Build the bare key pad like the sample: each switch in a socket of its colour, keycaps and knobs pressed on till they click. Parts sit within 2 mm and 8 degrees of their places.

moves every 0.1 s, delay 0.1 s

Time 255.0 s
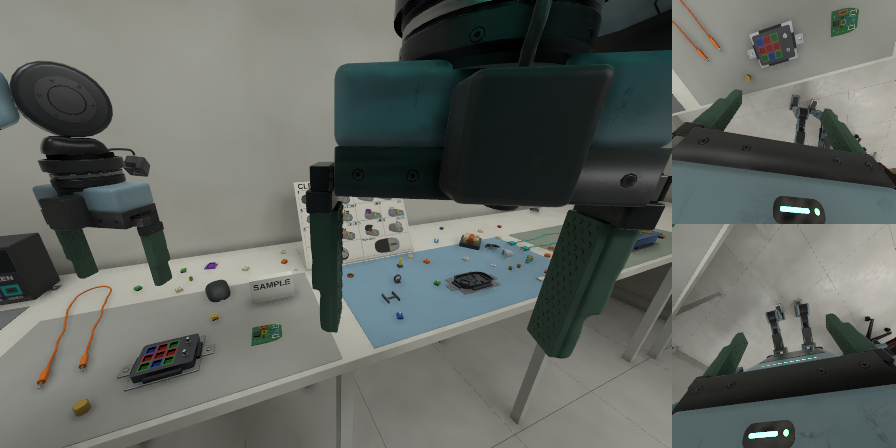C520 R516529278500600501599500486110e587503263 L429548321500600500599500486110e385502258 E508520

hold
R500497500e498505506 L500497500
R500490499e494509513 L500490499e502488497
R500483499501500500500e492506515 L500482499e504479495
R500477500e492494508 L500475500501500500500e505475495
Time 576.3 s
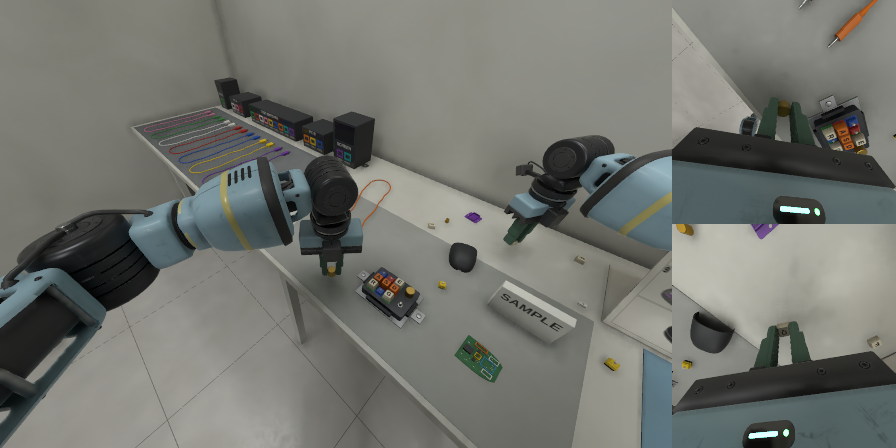C543 R607605348500600500594500533016e625556272 L499605326500600500599500511018e429559295 E500543

R449488485500463500500 L460486524500460500500
R444497484500463500500 L455495527500461500500
R442499484500463500500 L455499527500460500500e477497495
R443500483500463500500 L460500524500460501500
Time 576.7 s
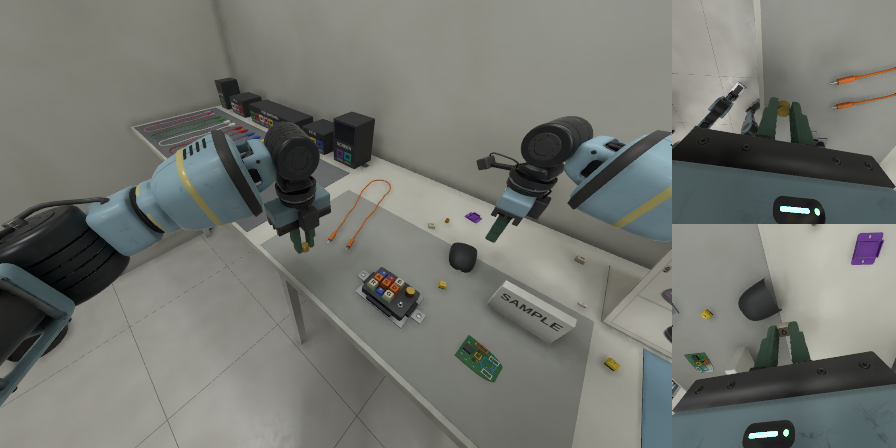C543 R587598342500600500562500578016e623553274 L483598336500600500576500565018e420557293 E500543

R444500483500463500500e484500514 L467500520500462501500
R443500483500463500500e480500516 L474501516500468500500
R443500484500464500500e476501518 L481500512500476500500
R443500484500464501500e474500518 L490500506501486500500
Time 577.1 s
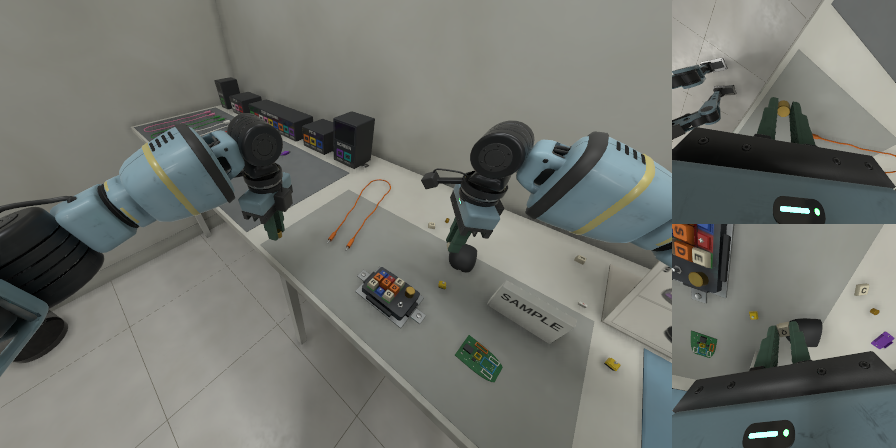C543 R565598335500600500517500599016e616554280 L469598344500600499534501594018e413556292 E500543

R444500484500463501500
R450500485500463500500 L500500500
R458500487500464500500
R468500491500470501500
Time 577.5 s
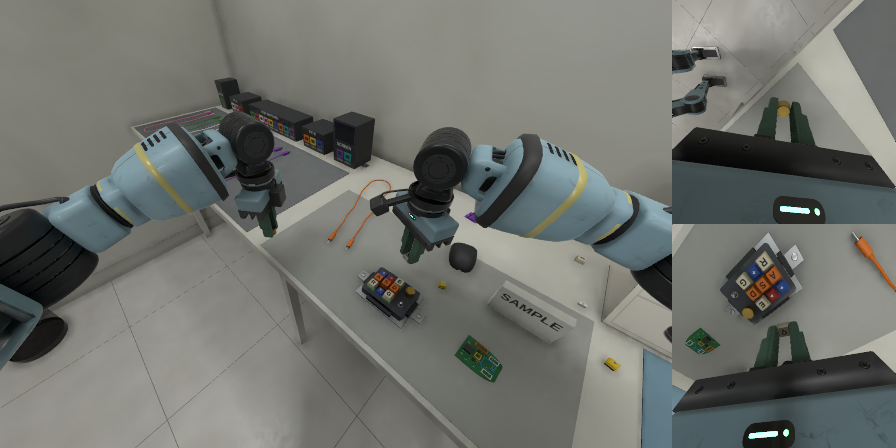C543 R538598327500600500455500589016e603554288 L465598346500600500517500599018e412556291 E500543

R477500494500477501500
R487500496500488500500
R496500499500497500500
hold
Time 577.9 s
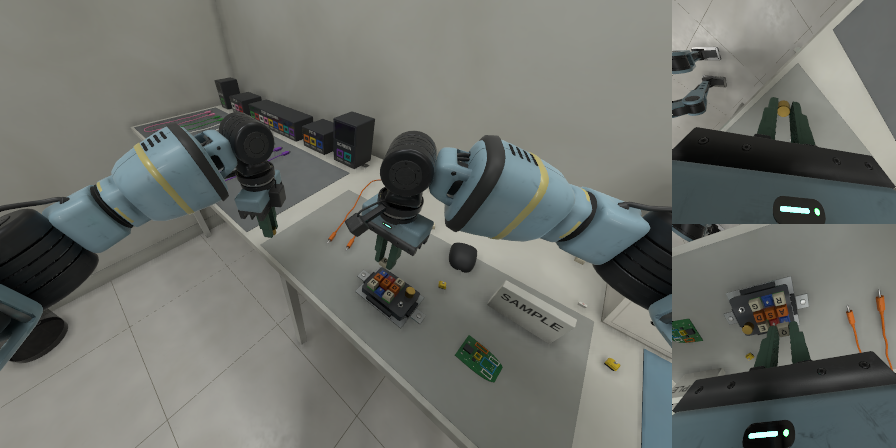C543 R527598324500600500428500569016e596554291 L465598346500600500517500599018e412556291 E500543

hold
hold
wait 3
R500499499
hold
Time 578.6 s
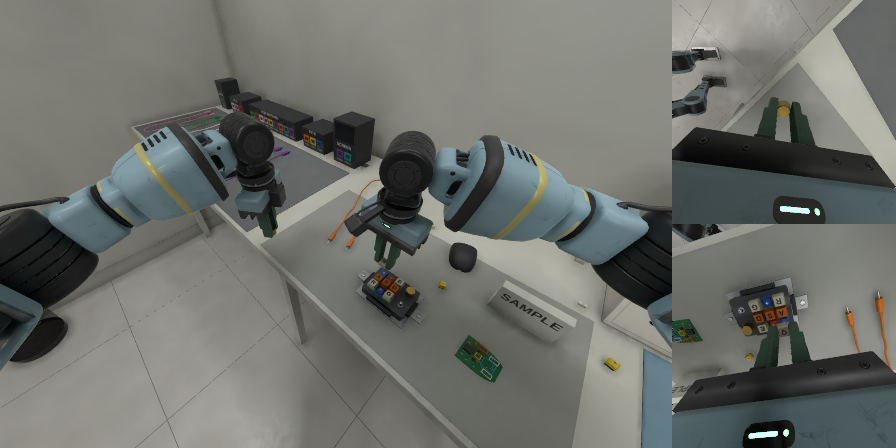C543 R527598324500600500427500569016e596555291 L465598346500600500517500599018e412556291 E500543

hold
hold
R503513502
R505525504
R504522503
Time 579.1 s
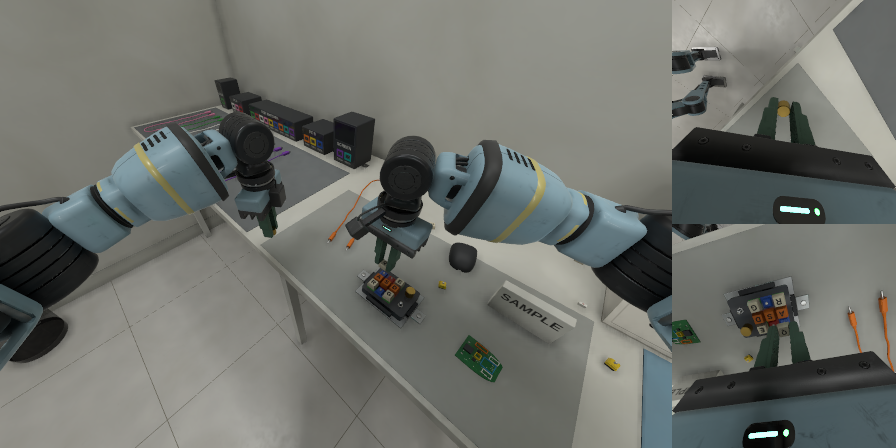C543 R528601325500600500427500569016e597555291 L465598346500600500517500599018e413556291 E500543

R501511501
R500504500
hold
hold
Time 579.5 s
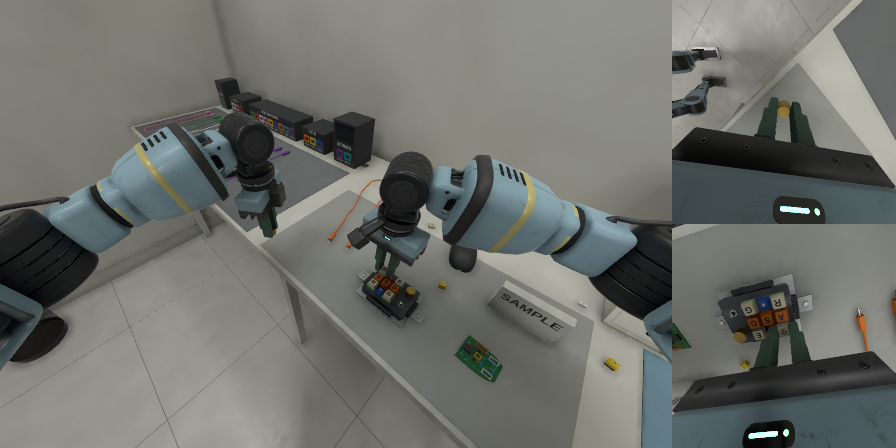C543 R528606325500600500427500569016e597559290 L465598346500600500517500599018e412556291 E500543

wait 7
R500500501
hold
R500503501
R500505500
R500504500
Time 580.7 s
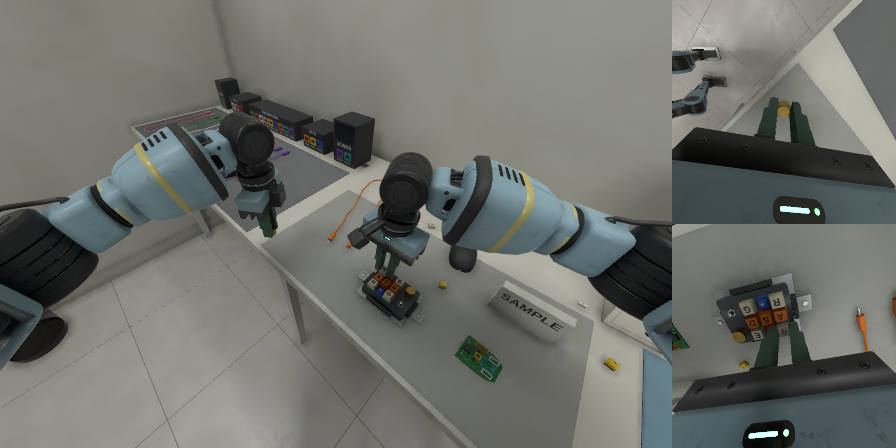C543 R528607325500600500427500569016e597559290 L465598346500600500517500599018e412556291 E500543

hold
hold
hold
hold
R500500500500500500504
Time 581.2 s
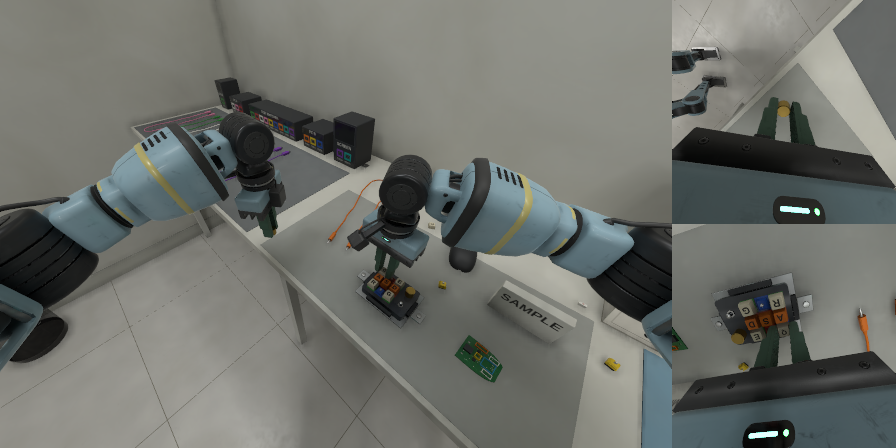C543 R528607325500600500427500569016e597559290 L465598346500600500517500599018e412556291 E500543

hold
hold
hold
R500498500
R500494500
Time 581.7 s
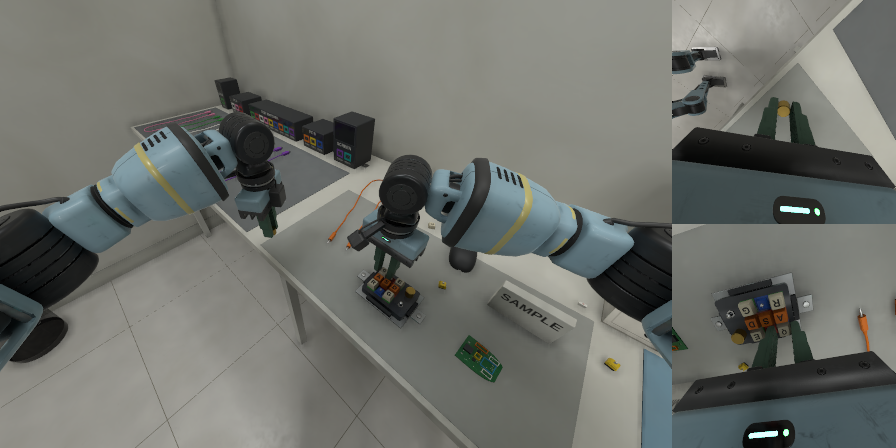C543 R528607325500600500427500569020e597559290 L465598346500600500517500599018e412556291 E500543

R500493501
R500496501
hold
hold
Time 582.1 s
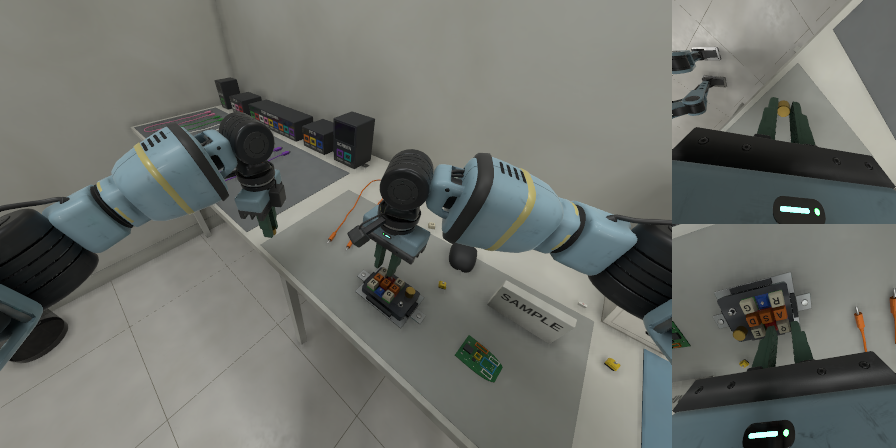C543 R528605326500600500427500569020e597558291 L465598346500600500517500599018e412556291 E500543

R500500500500500500480
hold
hold
hold
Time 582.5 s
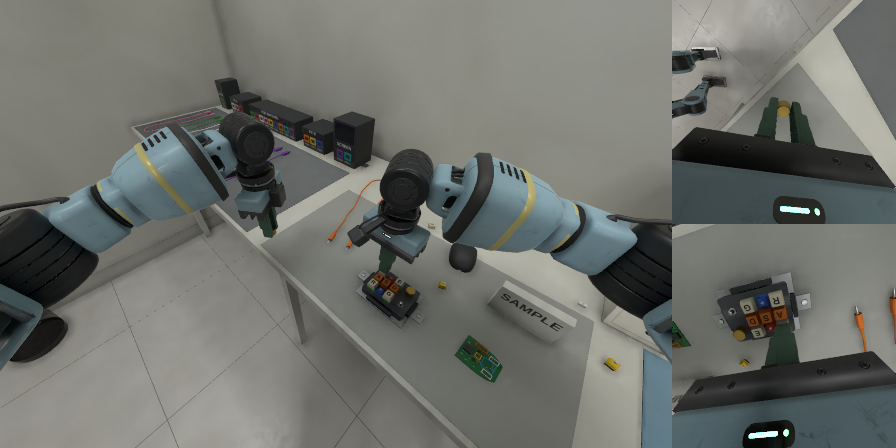C543 R528605326500600500427500569000e597558291 L465598346500600500517500599018e412556291 E500543

R500502500
R500505500e502500499
R500507500e502500499
R501508500
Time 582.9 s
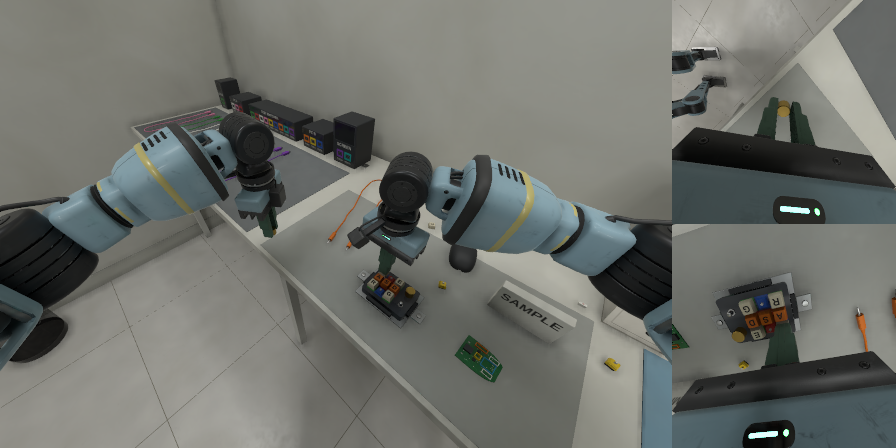C543 R528606326500600500427500569000e597559290 L465598346500600500517500599018e412556291 E500543

R501511500
R500514500
R500514500
hold
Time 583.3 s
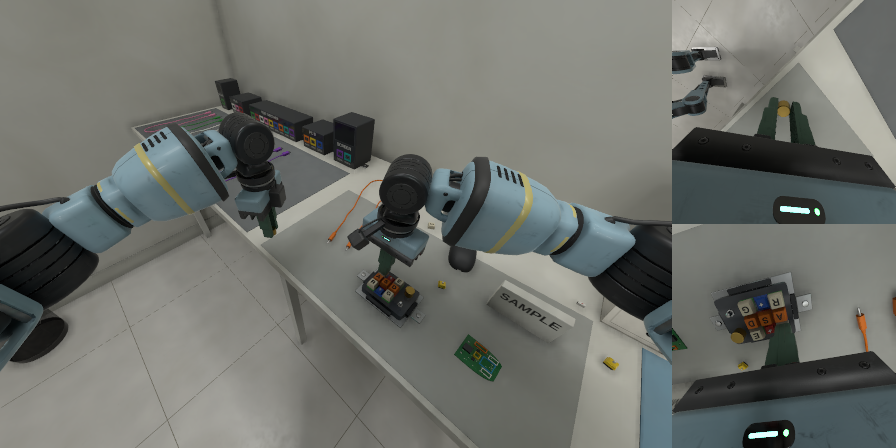C543 R528607326500600501427499569000e597559291 L465598346500600500517500599018e412556292 E500543

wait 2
R501501499 L500486502499500500493
R502486499499502500530 L500473502
R507467498500512500500 L500469501500500500493
R516456494500523500500 L500475499e501482502
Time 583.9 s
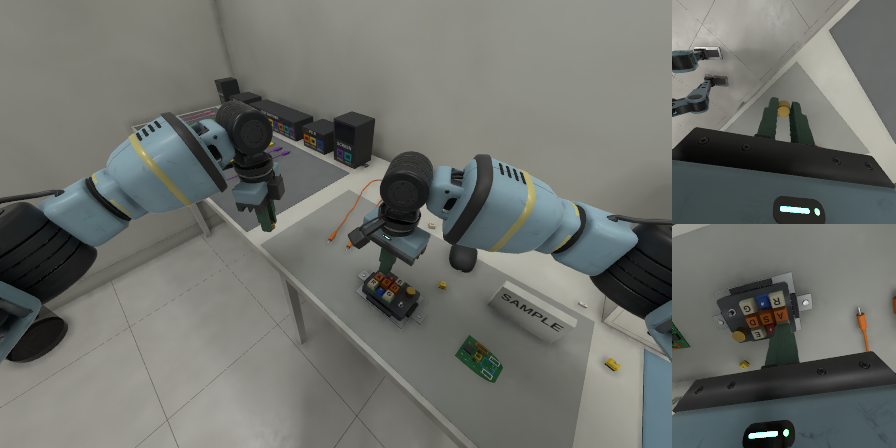C543 R529604325500600500428500569000e597558290 L465592346500600499517501599017e413553292 E500543

R532466487500528500500 L500486499e500487501
R548481483500530500500 Le499495500
R557491480499530500500
R559495479499529500500e550495463
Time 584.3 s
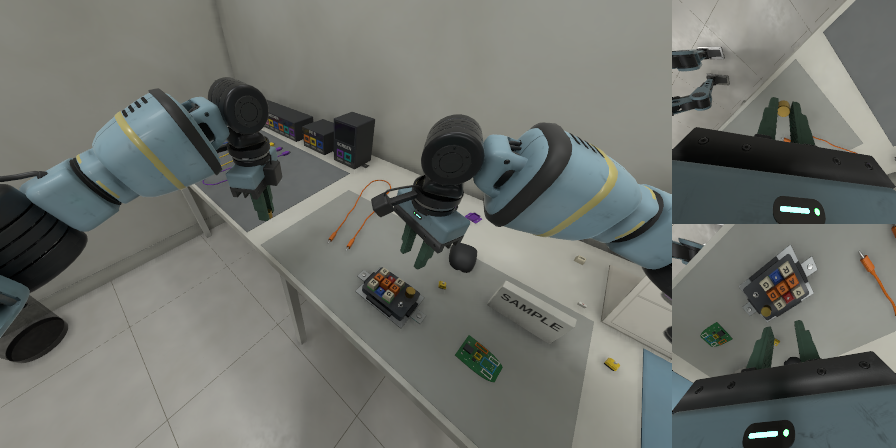C543 R542590321500600501460499592030e609552285 L465585346501600499517501599017e413549292 E500543

R558497478499529500500
R558497478499529499500
R558497479499530499500 L500500500
R558496480499529500500
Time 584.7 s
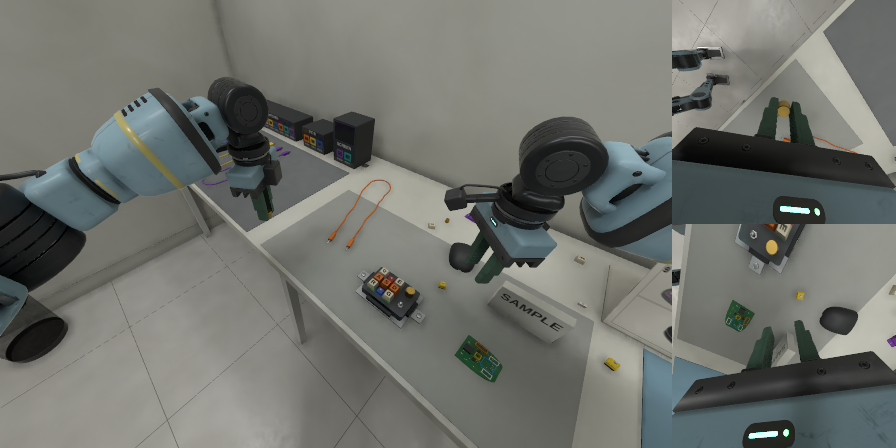C543 R568588311500600500504500600030e630550268 L465585346501600499517500599017e413549292 E500543

R558497479499529500500
R558498479500529500500
R557500478500529500500
R556503478499529500500
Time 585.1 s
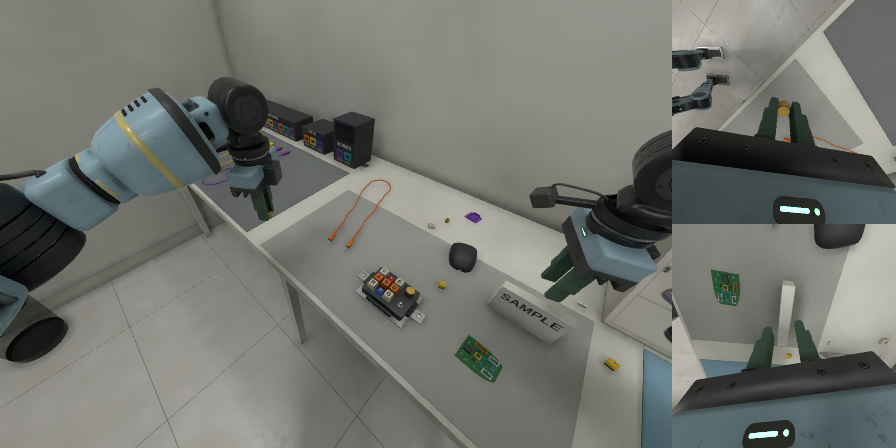C543 R593587302499600500547500588030e643548245 L465585346500600499517500599017e413548292 E500543

R556508477499529499500
R555512476500529499500
R554513476500529500500
R553514476500529500500e501491458
